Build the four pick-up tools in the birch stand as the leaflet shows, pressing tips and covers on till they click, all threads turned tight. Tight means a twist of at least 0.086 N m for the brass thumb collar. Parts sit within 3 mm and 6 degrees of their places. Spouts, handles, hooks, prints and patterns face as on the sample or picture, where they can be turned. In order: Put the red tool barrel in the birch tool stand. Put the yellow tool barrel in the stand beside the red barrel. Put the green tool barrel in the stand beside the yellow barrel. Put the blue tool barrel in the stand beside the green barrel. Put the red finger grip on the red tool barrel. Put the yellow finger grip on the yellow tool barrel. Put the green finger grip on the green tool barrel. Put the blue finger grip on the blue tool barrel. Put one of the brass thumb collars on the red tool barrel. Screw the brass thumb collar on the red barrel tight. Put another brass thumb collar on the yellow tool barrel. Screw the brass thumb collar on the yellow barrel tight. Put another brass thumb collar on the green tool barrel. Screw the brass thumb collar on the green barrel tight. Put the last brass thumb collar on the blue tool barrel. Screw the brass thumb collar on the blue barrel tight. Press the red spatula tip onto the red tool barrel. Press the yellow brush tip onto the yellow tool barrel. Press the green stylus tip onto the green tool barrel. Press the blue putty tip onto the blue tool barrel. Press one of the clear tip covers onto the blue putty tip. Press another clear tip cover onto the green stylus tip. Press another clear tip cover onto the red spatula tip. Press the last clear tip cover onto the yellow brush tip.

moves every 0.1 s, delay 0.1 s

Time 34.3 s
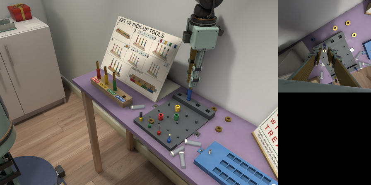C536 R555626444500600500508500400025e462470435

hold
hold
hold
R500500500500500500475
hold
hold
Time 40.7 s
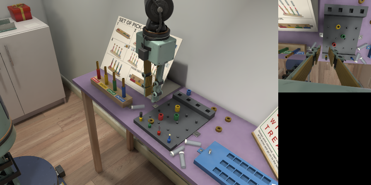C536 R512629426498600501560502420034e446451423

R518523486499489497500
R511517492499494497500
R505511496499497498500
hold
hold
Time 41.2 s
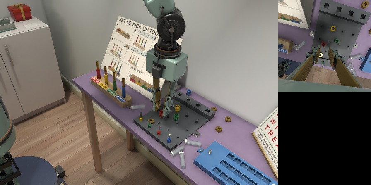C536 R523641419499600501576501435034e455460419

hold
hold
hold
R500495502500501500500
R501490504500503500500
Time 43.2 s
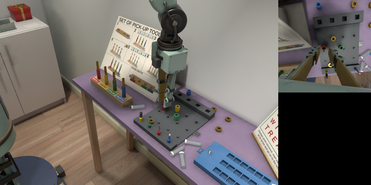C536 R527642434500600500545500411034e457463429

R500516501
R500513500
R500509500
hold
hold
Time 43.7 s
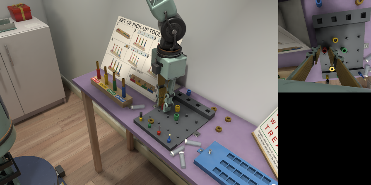C536 R527649435500600500545500411034e460467430

hold
R500500500500500500466
hold
hold
hold
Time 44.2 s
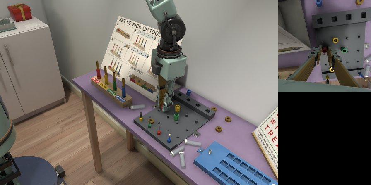C536 R527650435500600500545500411019e460467430

hold
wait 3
R499493501
R496484502
R486473509
R476468516
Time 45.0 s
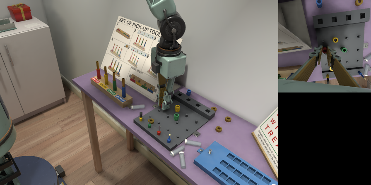C536 R527648435500600500545500411018e459465430

R466468522
R461472525
R458477528
R457480529
R456481529
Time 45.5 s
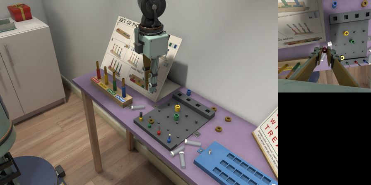C536 R510632446502600500545499411018e443449437

R456481528
R456481528
R456482529
R456483530
R456483529
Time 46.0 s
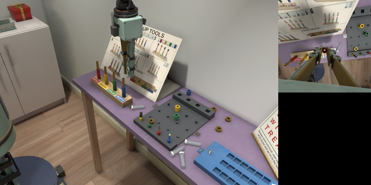C536 R487622461502600499545498411018e426436447

R456484529
R455486529
R455489529
R457494528
R463501524
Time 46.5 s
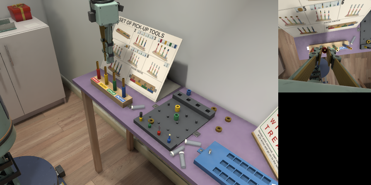C536 R464614476502600499545498411018e409426455

R471507519
R482509512
R491509507
R497507503
hold
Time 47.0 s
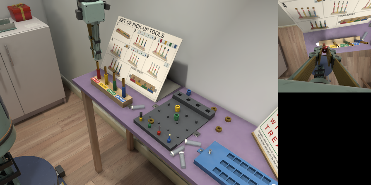C536 R451616485501600499545499411018e405425461

hold
hold
R500502500
R500505500
R500506500
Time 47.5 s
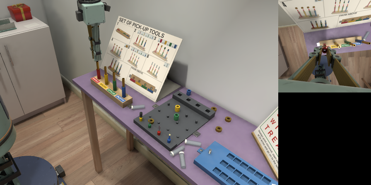C536 R451617485500600500545500411018e406426462

R500506500
R500505500
R501505501
R500503500
R500501500
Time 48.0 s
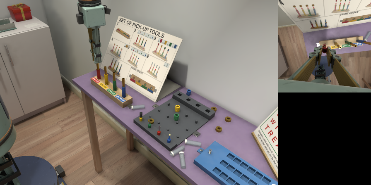C536 R451621485500600500545500411018e408428463

hold
hold
R500506500
R500512500
R500518500
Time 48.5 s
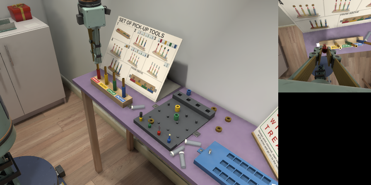C536 R451621485500600500545500411018e409429463

R500519500
R500515500
R500510500500500500513
hold
R500501500
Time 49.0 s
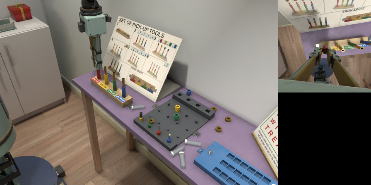C536 R451629485500600500545500411018e416434467

hold
hold
hold
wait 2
R500492500
R500482500
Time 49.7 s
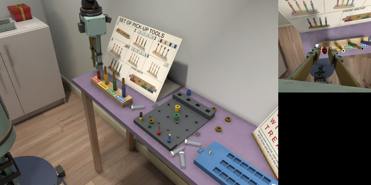C536 R451630485500600500545500411032e416434467

R503471498
R509468495500500500503
R524474486
R538485478
R548498472
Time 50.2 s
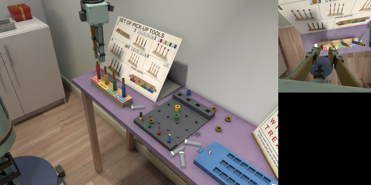C536 R457616481501600500545500411035e407426459

R550505471
R552509470
R552510470
R552511470
R551511470
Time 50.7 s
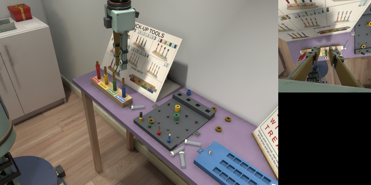C536 R483619467498600501545502411035e422433449

R552512470
R552512470
R552513470
R551514470
R551515470
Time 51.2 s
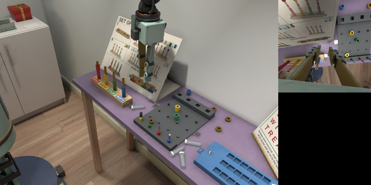C536 R509624451498600501545502411035e438444440

R551517470
R550520470
R548523472
R541526476
R532526481
